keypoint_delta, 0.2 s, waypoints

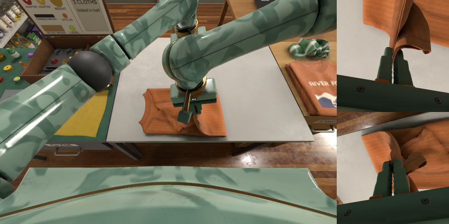R 90 385 203, 27 96 0, -96 27 2, 5. L 91 385 411, 26 96 1, -96 26 2, 5. Base. Head 0 63. Camera 1344, 0 89 45, 100 0 0

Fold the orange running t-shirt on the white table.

R495504500506498499498500499 L495504500498501499506498499 B500500500
